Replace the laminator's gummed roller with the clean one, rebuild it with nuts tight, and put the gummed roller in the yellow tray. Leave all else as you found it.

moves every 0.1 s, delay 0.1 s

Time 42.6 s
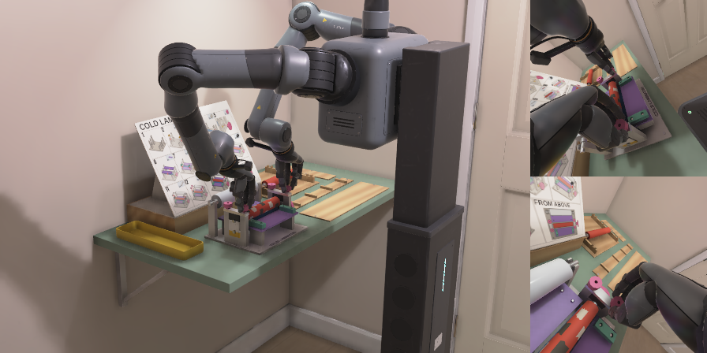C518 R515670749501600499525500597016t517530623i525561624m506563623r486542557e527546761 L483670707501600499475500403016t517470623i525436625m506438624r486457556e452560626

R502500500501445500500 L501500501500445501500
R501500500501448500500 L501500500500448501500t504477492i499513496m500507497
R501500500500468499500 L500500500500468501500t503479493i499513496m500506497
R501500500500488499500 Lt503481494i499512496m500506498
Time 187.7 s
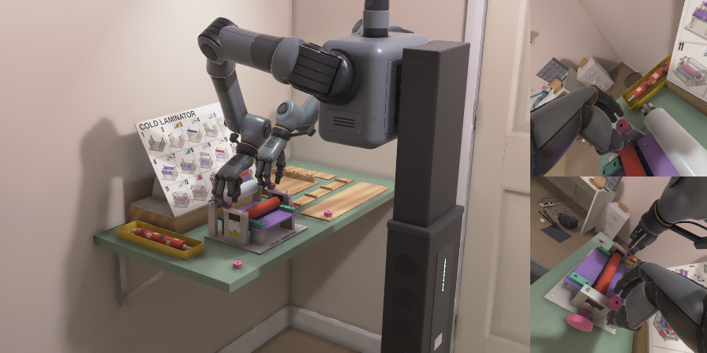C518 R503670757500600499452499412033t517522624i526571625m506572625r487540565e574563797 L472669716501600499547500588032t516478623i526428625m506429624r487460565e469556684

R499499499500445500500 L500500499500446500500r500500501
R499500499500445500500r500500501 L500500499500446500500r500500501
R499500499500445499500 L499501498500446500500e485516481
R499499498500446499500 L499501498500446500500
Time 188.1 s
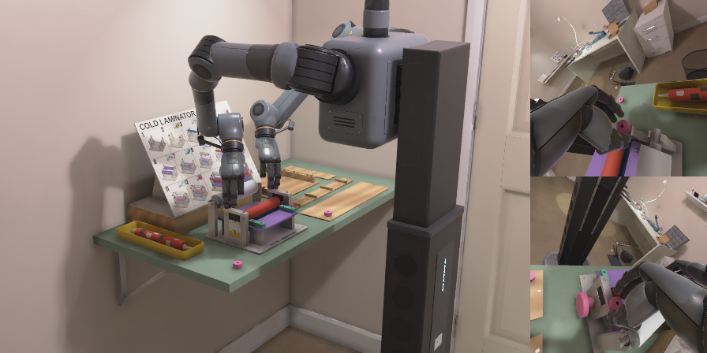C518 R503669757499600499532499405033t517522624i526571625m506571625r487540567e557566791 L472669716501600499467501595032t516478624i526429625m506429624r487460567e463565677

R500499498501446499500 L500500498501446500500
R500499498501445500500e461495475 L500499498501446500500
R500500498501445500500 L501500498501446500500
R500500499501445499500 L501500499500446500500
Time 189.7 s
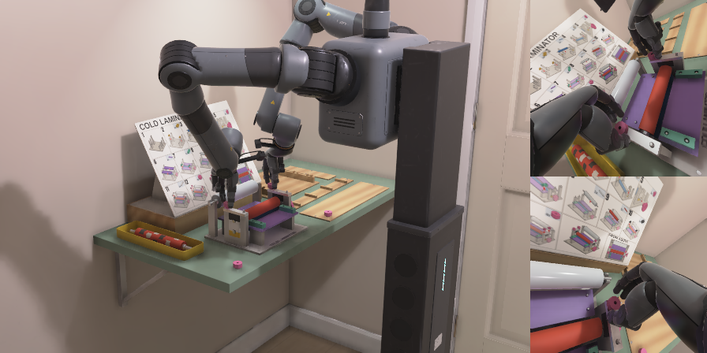C518 R504670758501600500466501594032t517522624i526571625m506571625r487540567e532543766 L472670716502600500534499406032t516478624i526429625m506429624r487460567e452561632

hold
L500499500501500501500
hold
hold
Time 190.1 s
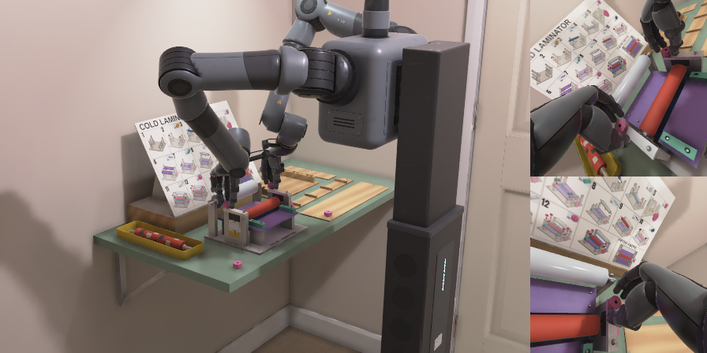C518 R504670758501600500457501590032t517522624i526571625m506571625r487540567e533543768 L472670716501600500543499410032t516478624i526429625m506429624r487460567e452564631

R500501500t500506500i500495500m500495500 L501501501t500495500i499506499m500505500
R499503500 L500503502500501500500
R498503500t500506500i500495500m500495500 L500503502t500495500i499506500m500505500
R499502500500501500500t500505500i500495500m500495500 L500502501500501500500t500496500i500504500m500505500
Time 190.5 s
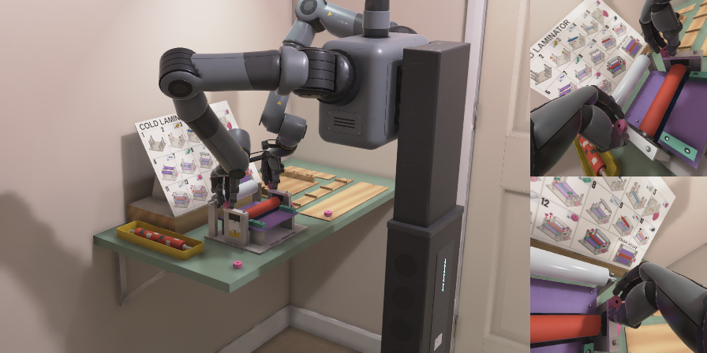C518 R504670758501600500458501591022t517528624i525566625m506566625r487540567e533544768 L472670716501600500543499410022t517473624i525435624m506434624r487460567e451565631

Rt501509497i500496499m500495498 L500500500500501500500t500496500i500503500m500504500
R500500500500501500500t503530488i499486495m500487494r500500497 L500500500500501500500t501492498i500504499m500504499
R499500500500502500500t506544476i498478491m500480489 L499500500500502500500t503471489i499514495m500513494r500500498
R498499501500507500500t506541478m500482490r500500497 L499500500500507500500t506457477i498522491m500521489r500500497
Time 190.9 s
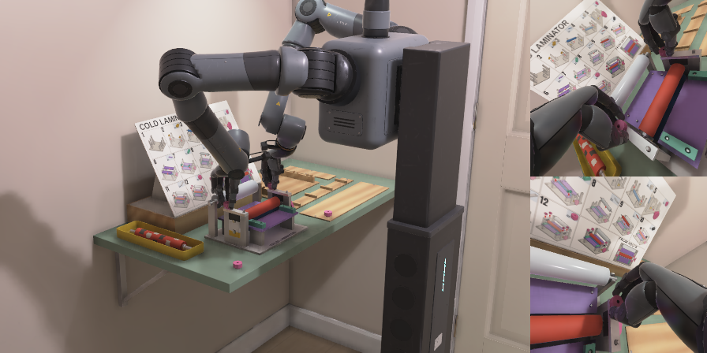C518 R504671757502600500459501591015t516532623i525564624m506562624r487540564e533544768 L472671716501600500541499409016t517470623i525438624m506436624r487460566e451565631

R498499502500525501500i498478491m500481491r500500497 L498500500500525500500t505463481i498519492m500519490r500500497
R498499502500544501500t507538481i498479492m500482491r500500497 L498499501500544500500t503470487i499515494m500515493r500500497
R498500503500553500500t507534484i499482493m500484493r500500497 L498499501500553500500t503469486i499515494m500516492r500500497
R498500503499555499500t506529488i499485495m500487494r500500497 L498500502500555500500t503469486m500515493r500500497
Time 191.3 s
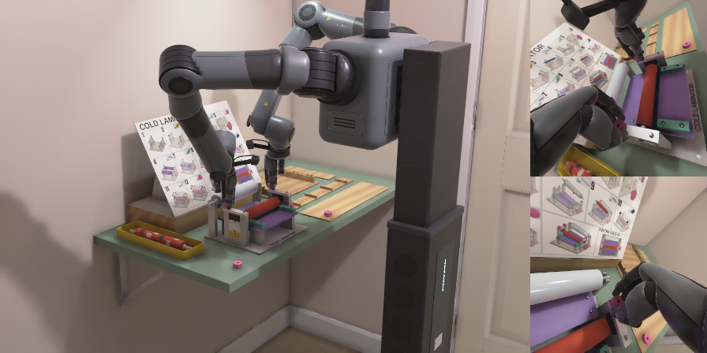C518 R503671757501600500513500599015t515532623i525564624m506563624r487540561e532551770 L472671716501600500487500401015t517469623i525439624m506436624r487460562e452562630

R499500503499555500500t506524491i499488496m500489496 L498500502500555500500t503474489i499512495m500513494r500500497e499504520
R500500503500556500500t505521493i499489497m500490497r500501497 L499499503500555500500t502477491i499510496m500511495
R500500503500556500500t504519494i499490497m500492497 L499499503500556500500t502478492i499509497m500510496r500499497
R501500503499555500500t504517495i499490497 L500500504500556500500t501478492
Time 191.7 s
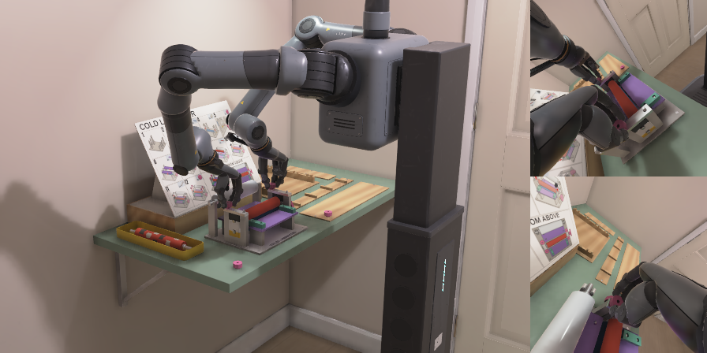C518 R503671757501600499582499557016t516531623i525564624m506563624r487541557e534562774 L472671716500600500418500442015t518470623i525438624m506437624r487459559e451564640

R501500502499555500500t503516495i499491497m500493497r500501499 L501499504500555500500t501476491i499511496m500511495
R502500502500556500500t503517494e517515515 L502499504500555500500t501475490r500499499
R502500501500556500500t503520493i499489496m500492496 L503499504499556500500t501474490i499512496m500512495
R502500501500556500500t504524491i499487496m500490496r500501500 L504499503499556500500t501472488i499513495m500513494r500499499
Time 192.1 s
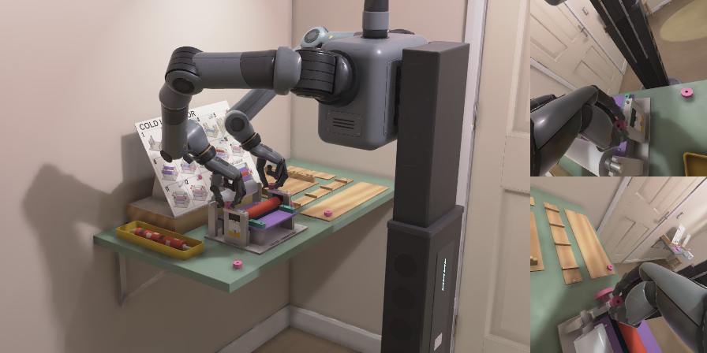C518 R503671757501600499598499479016t517531623i525564624m506562624r486542556e541570780 L471671716501600500402501521015t518469623i525438624m506437624r487458557e455567659

R503500501499555501500t504528489i499485495m500488495 L505499503500555500500t501471488i499514495
R503500500499555501500t505531487i499483494m500487494 L505499502500555500500
R503500499500555500500e538502521 L506499502499556500500e520491538
R503500499500555500500t505530487i499484494 L506499501499556500500e520486533
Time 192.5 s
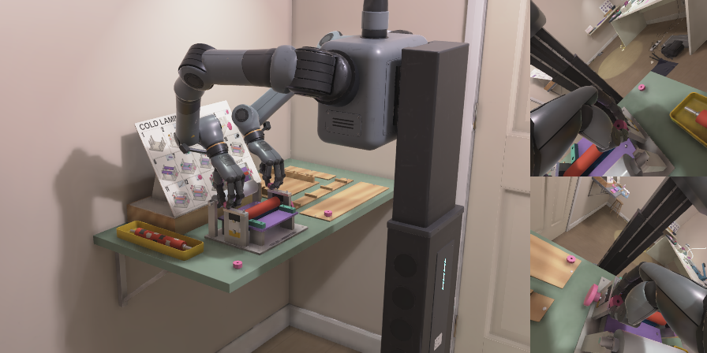C518 R503671758500600499559499419016t517531623i525564624m506562624r486543557e551572788 L471671716501600500440500580015t518469623i525438624m506437624r486457556e460567672

R503500498499555501500t504529488i499485495m500488495 L506499501500556499500
R503500497499555501500t504527489m500489495 L506499500500556499500t500473488i499513495
R502500497499555501500t504526490i499486496m500490496 L506499499500555500500
R502500497499555500500t504525491i499487496 L506499498499555500500
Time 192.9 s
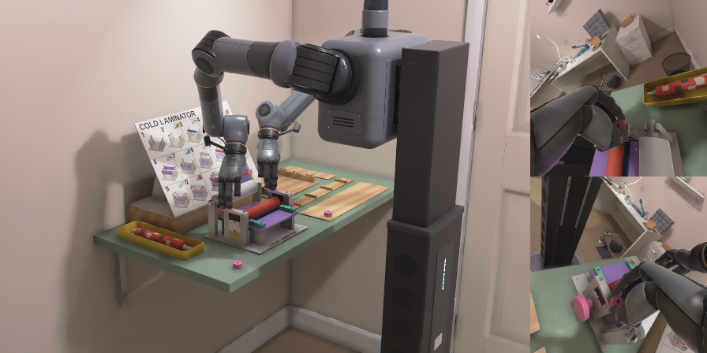C518 R503671758500600499481499402016t517531623i525564624m506562624r486543557e570571795 L471671716501600500519500598015t518469623i525438624m506437624r486457556e467561683

R501500497500555500500t504524491m500491496 L505499498499556500500e516475513
R500500496500555500500t503523492i499488496m500492497 L504499497500556500500t501471488i499515495m500515494e516471510
R499499495500555501500t503521493 L503499496500556500500t501470487i499516494m500516493e512474505
R498499495499555501500i499489496e481474496 L502499496499555500500e503480497
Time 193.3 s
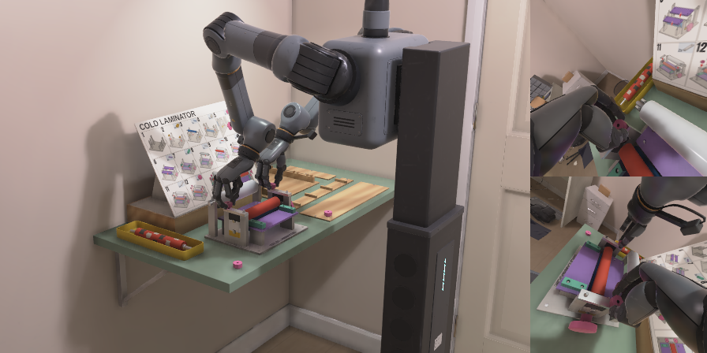C518 R503671757501600499415500448016t517531623i525564624m506562624r486543557e582565798 L472671716500600500585500553015t518468622i525438624m506436624r486457556e473550688

R497499497500555501500i499490497m500493497e486493498 L502499497499555499500t501471488e503480496
R499499499501551500500t504521493i499492498m500494498e497515500 L501499498500552499500t501473489i499515495m500515493
R501499499502532499500m500495498 L501499497500533500500
R501500499501512500500 Lt501474489i499513495m500514493
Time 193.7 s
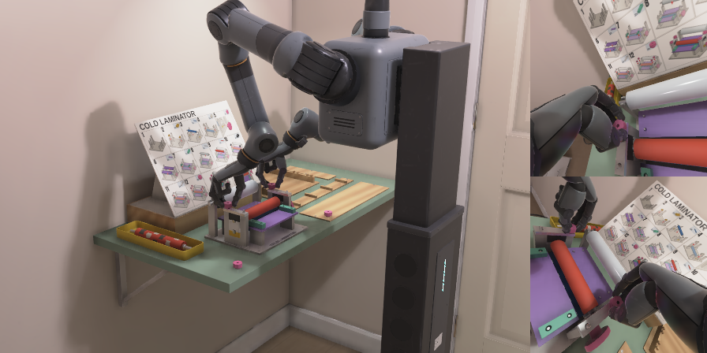C518 R503671757501600499403501523016t516530623i525564625m506562624r486543557e577563797 L472671716501600500597499477015t517469622i525438624m506436624r486457556e476541687

Ri499490496m500493497 L501499498t501475490i499513495m500514494
R500499500 Lt501476491m500513494
L501499498500501500500i499512496
R500500499t503524491i499488496m500492496
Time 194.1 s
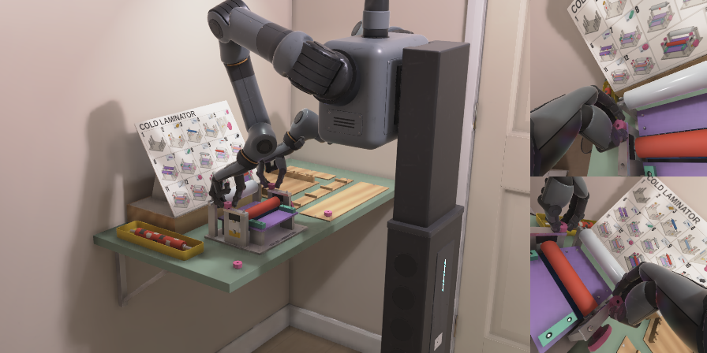C518 R503671757501600499403501525016t517530623i525564624m506562624r486543557e577563797 L472671716500600499597500475015t516469623i525438624m506436624r486457556e476541687

Rt504527490i499487496m500490496
Rt503521493i499490497m500492497e501502500 Lt500482494i499509497m500510496
R500499499500499500500t501507498i500496499m500497499e504502501 L500498498500499499500t500494498i500503499m500504499
R500498499500498500500t500499500i500501500m500501500e507504501 L500498498500497499500t500501500i500499500m500499500
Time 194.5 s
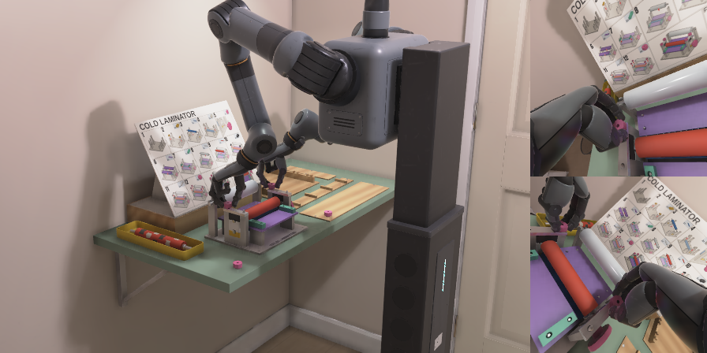C518 R503671757501600499403501525017t517530623i525564624m506562624r486543557e578564797 L472671716501600499597499476016t516470623i525438624m506435624r486457556e476541687

R500498500500496500500t500498500i500501500m500501500e509504501 L501497498500495500500t500501500i500499500
R501497500500490500500t500498500i500502500m500502500e508499500 L501496498500491500500t500501500i500498500m500498500
R501497500500473500500t500498500i500502500m500502500 L500497499500474500500t500502500i500498500m500498500
R500498500500456500500t500495500i501506500m500507500r500499502 L500498499500456500500t500506500i500495500m500495500r500501502
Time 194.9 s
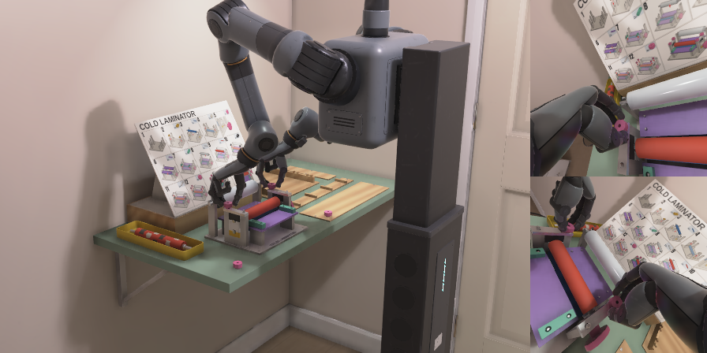C518 R503670757501600499401501512022t517527623i525566624m506564624r486543557e581564798 L472670716501600500599499488021t516471623i525435624m506433625r486457556e476541687

R500499500500447500500i500505500m500507500r500499505 L500500500499447500500i501494500m500496500r500501505
R500500501500445500500i500502500r500499505 L499501500499446500500i501495500r500502506
R499500500499445500500m500502500r500499505e485505499 L499501499500446500500t500502501i500498500r500502506
R499499500499446500500r500499505 L499501499500446499500r500501505
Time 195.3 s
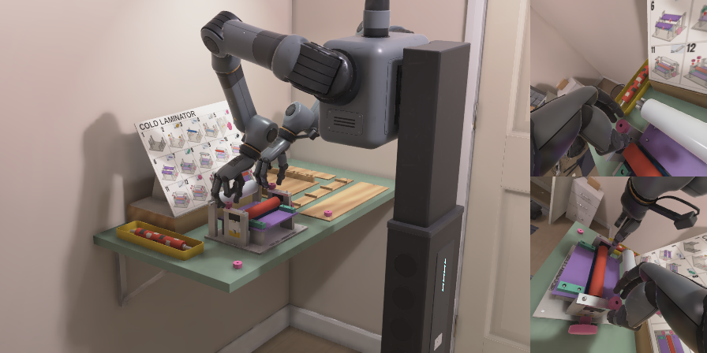C518 R503670757500600499427499431032t517523623i526571624m506572624r487542562e579562797 L472670716500600499572500569032t516477623i526428625m506429625r487460563e471552686

R500500500500445499500r500499504 L499500499500446499500r500500504
R499499499500445499500i500501500r500499503 L499500499500446500500
R499499499500445499500 L499501498500446500500
R499500499500446499500 L499501498500446500500
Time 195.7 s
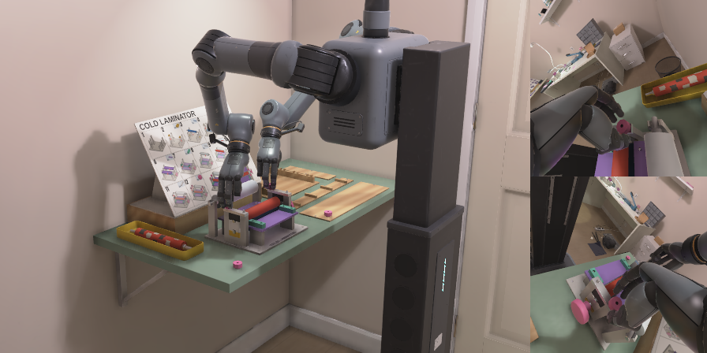C518 R503669757499600499491499400032t517523623i526571624m506572624r487540566e568565795 L472669716501600499508501600033t516478624i526429625m506429625r487460566e467560682

R500500498501446500500 L500500498500446500500e485515479
R500499498501445500500 L500500499500446500500
R500500499501445499500 L501500499501447500500
R500500499501445499500 L501501498501447500500
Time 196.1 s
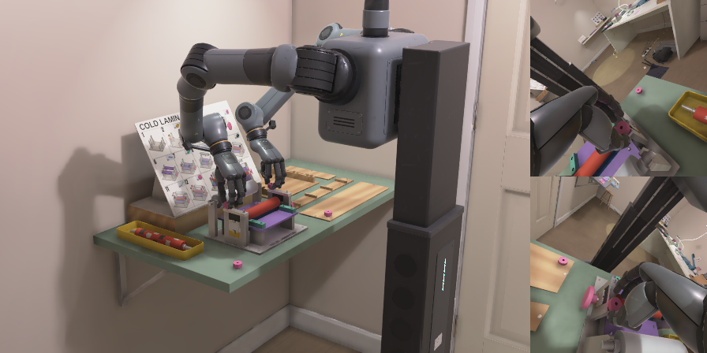C518 R503669757499600498566499425033t517523623i526571624m506572624r487540567e551566788 L472669716501600499433501574032t516478624i526429625m506429625r487460566e460567673

R500500499501446499500 L500500499501446500500
R500499499501445500500 L501500499501446500500e485497458
R501499499501445500500 L502500499501446500500
R501500499501445500500e479482478 L502500499500445501500
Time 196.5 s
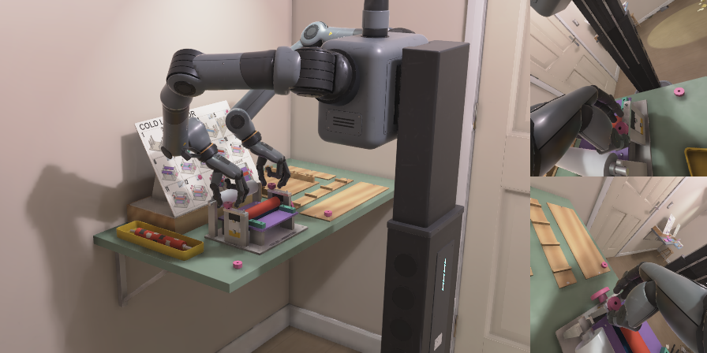C518 R503670757500600498600500497033t517523623i526571624m506572624r487540567e538564778 L472670715501600499400501503032t516478624i526429625m506429625r487460566e454568656

R501500500501445500500 L502499499500446501500
R500499500501445500500 L502499500501446501500
R501500500501446500500 L502500500502446501500
R501500500500445500500 L502500501501446501500
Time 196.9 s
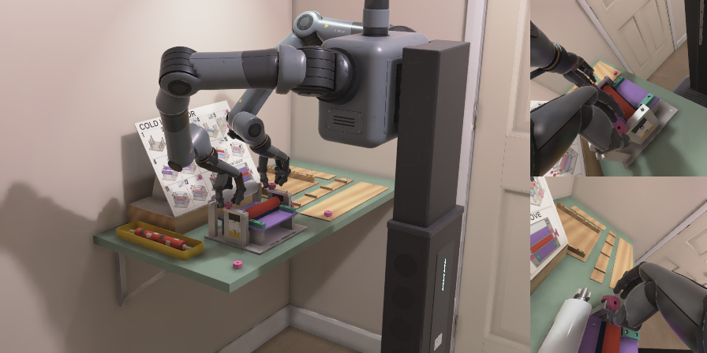C518 R504670757501600499570500571033t517523623i526571624m506572624r487540567e532556770 L472670715501600499430500428032t516478624i526429625m506429625r487460566e451565637

R501500500500445500500 L502499502501446501500
R500500500500446500500 L502499503501446501500
R500500500501446500500e503481495 L501499502501446501500e500499502
R499499500500451500500e510488506 L499499500501450501500e500517495
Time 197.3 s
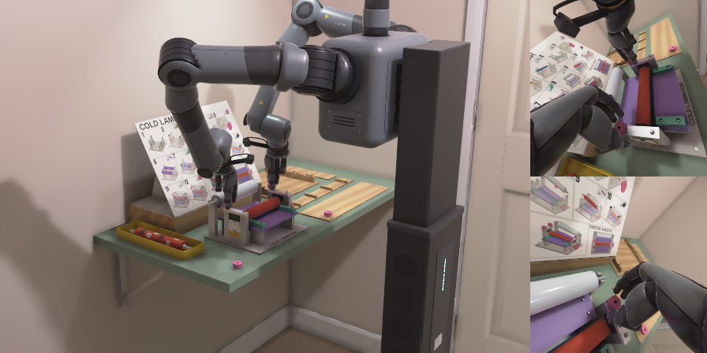C518 R504670758502600500485501599033t517523623i526571624m506572624r487540567e531544765 L472670717502600500515499401032t516478624i526429625m506429625r487460566e452560632

R499499499500470500500 L500499497500469502500
R500499500500489501500 L501499498500489502500
hold
hold
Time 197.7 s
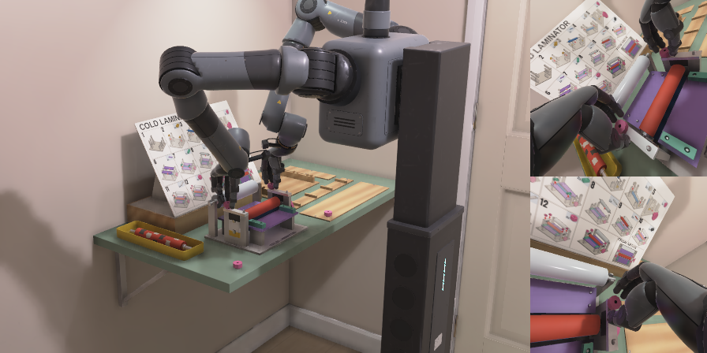C518 R504670758501600499458501591033t517523623i526571624m506572624r487540567e533542767 L472670716501600500542499409032t516478624i526429625m506429625r487460566e451564631

R499502500500502500500t500503500i500498500m500498500 L500501501t501496500i500502500m500503500
R499503500t500505500i499492500m500492500 L500502501500502500500t501494500i499508500m500505500
R499503500i499493500m500495500 L500502501t500494500i500504500m500505500
R499502500500501500500t500504500m500495500 L500501501t500495500i500505500m500505500
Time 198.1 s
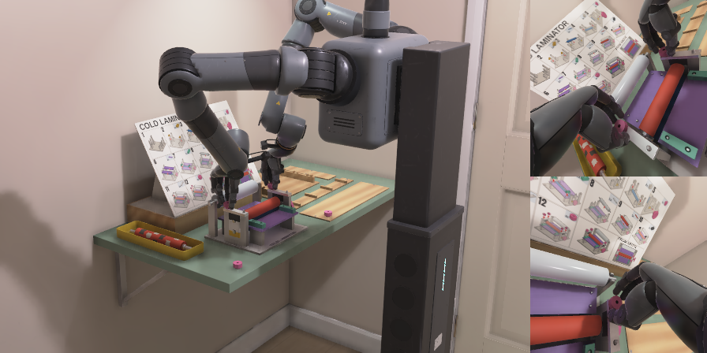C518 R504670758501600499459501591024t517526623i525567625m506567625r487540567e533543767 L472670716501600500541499409024t517474624i525433625m506433625r487460566e451564631

Rt500503500i500499500m500496500 L500501501500501501500t500499500i500501500m500501500
R500500500500501500500t501508498i500495499m500496499 Lt501486496i499507499m500505498r500500499
R500500500500502500500t504529489i499485495m500487494r500500498 L499500500500502500500t503473490i499512496m500511495r500500497
R499500500500506500500t507545475i498475489m500479488r500500497 L499500500500506500500m500511495
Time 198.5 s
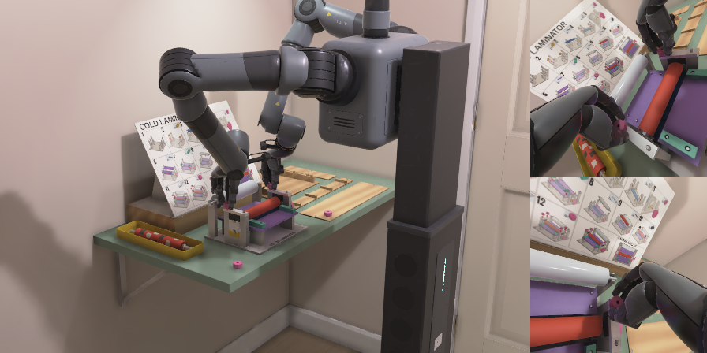C518 R504671758501600499461501592017t516530623i525564624m506563624r487540566e532544767 L472671716501600500539499408017t517470623i525437624m506436624r487460565e451565631

R498500501500523500500t507545474i498474489m500479488r500500497 L498499501500523500500t503473488i499512495m500512494r500500497
R498500501500541500500t508544476i498474489m500479489r500500497 L498499501500541500500t503470487i499514495m500514494r500500497
R498500502500550500500t508541478i498475490m500480490r500500497 L498499501500550500500t504467485i499515494m500515493r500500497
R498500502500552500500t508537482i498479492m500482492r500500497 L498499502500552500500t505463481i499517493m500517492r500500497
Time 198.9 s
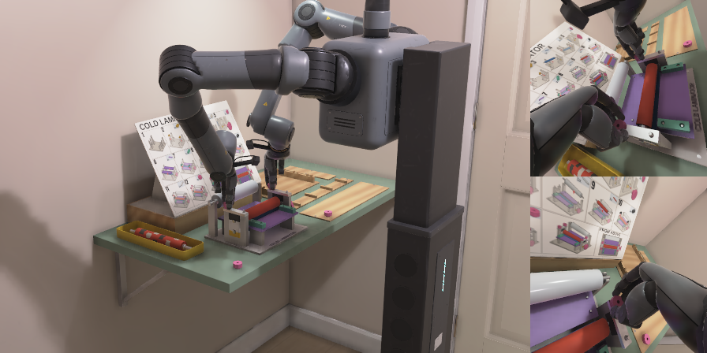C518 R503671757501600500502500600015t515531623i525563624m506562623r487540563e532548768 L472671716500600500498500400015t517469623i525438624m506436624r487460562e452563630

R499500502500552500500t507531487i499482494m500486494r500500497 L498499503500552500500t504464482r500500497
R500500502499551500500t506525491i499486495m500489495r500500497 L499499503500552499500t504466484i499515494m500515493
R500501502499551500500t505518494i499489496m500492496 L500499504500551499500t503468485r500499498
R500501502499552500500t504513496i499491497m500494498r500501498 L500499504500551500500t503470487i499513495m500513494
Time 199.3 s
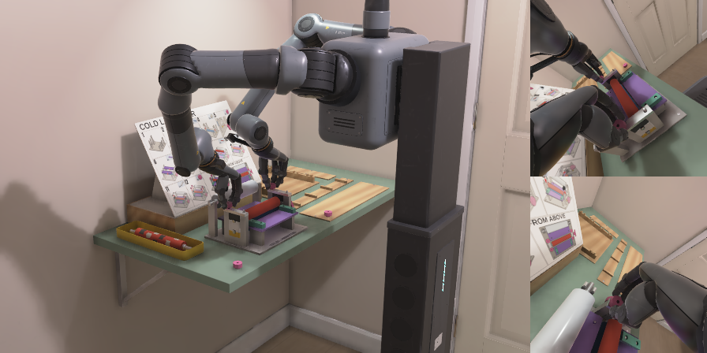C518 R503671757501600499571500571016t516531623i525564625m506562624r487540559e532558772 L472671716501600500429500429015t517469623i525438624m506437623r487460558e451563636

R501501502500552500500t503511497i499492498m500495498 L501499504500552500500t503472488i499512496m500512495r500499499
R501501502500552501500t503516495i499488496m500493497r500501499 L502499504500552500500t502473489i499511496m500511495r500499499
R501501502499551501500t504525491i499484495m500489495r500502499 L503499504500552500500t502474490r500499499
R502501502499551501500t504529488i498482493m500487494e521512518 L504499504499552500500t501475490i499511496r500499499
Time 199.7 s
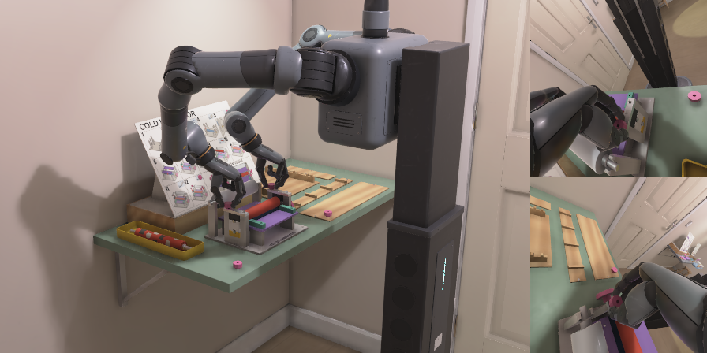C518 R503671757501600499600499501017t517530623i525564625m506562624r487541557e537567777 L471671716501600501400501498015t518469623i525438624m506437623r487458557e453566652

R502500501499552500500t505532486i498480493m500486494 L504499503499552500500m500510496
R502500501499552500500 L505499503500552500500
R503500500500551500500 L505499502500552500500t502472489i499512496m500512495
R503500500500552501500t505530487i498482493m500488494e536501521 L506499502499552500500t502470487i499514495m500513494
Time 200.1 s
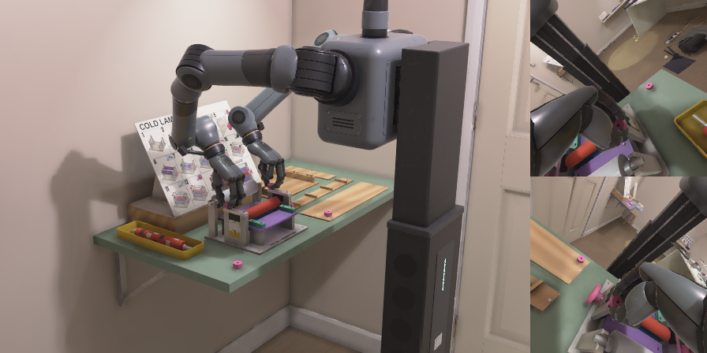C518 R503671757501600499573499431016t517531623i525564625m506561624r486543556e547571785 L471671716501600501427500569016t518469623i525438624m506437623r486457556e459567669

R503501499499552501500t504527490i499484495m500490496 L506499501499552500500t502469487
R503501499499552501500t504523492i499486496m500491497 L506499500499552499500e519484525
R503500499500552500500t503521493i499488496m500493497 L506499500499552499500
R502500498500551500500t503518494i499489496m500494497 L506499499500551500500
